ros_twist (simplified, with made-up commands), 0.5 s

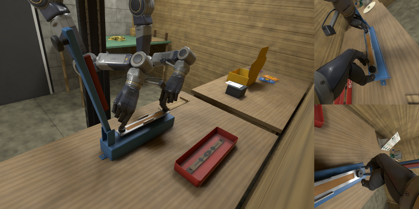R 491 -39 926, -16 -27 -95, 86 -52 0, 23, tips 11 20 123, 16 70 125, 7 45 65, -10 41 57, -22 41 52. L 426 203 926, 0 0 -100, -48 87 0, 41, tips 21 -16 124, 24 -73 125, 6 -71 125, -10 -43 58, -22 -42 52. Base. Camera 999 -231 1325, -72 48 -50, 50 86 10

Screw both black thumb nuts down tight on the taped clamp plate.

right_twist: {linear: {x: -0.098, y: -0.010, z: 0.079}, angular: {x: 0.00, y: 0.01, z: 1.47}}
right_gripper: {position: 0.040}
right_thumb: {thumb_x: 0.002, thumb_y: -0.005, thumb_z: 0.000}
right_index: {index_x: -0.001, index_y: 0.008, index_z: 0.001}
right_middle: {middle_x: -0.001, middle_y: -0.002, middle_z: 0.011}
right_ring: {ring_x: 0.000, ring_y: 0.000, ring_z: 0.011}
right_little: {little_x: 0.001, little_y: -0.003, little_z: 0.009}
left_twist: {linear: {x: -0.093, y: -0.026, z: 0.076}, angular: {x: 0.00, y: 0.00, z: 1.47}}
left_gripper: {position: 0.061}
left_thumb: {thumb_x: -0.006, thumb_y: 0.000, thumb_z: 0.000}
left_index: {index_x: 0.000, index_y: -0.004, index_z: 0.001}
left_middle: {middle_x: 0.000, middle_y: -0.004, middle_z: 0.001}
left_ring: {ring_x: 0.000, ring_y: 0.003, ring_z: 0.011}
left_little: {little_x: 0.000, little_y: 0.003, little_z: 0.009}
cmd_vel: {linear: {x: 0.000, y: 0.000}, angular: {z: -0.002}}
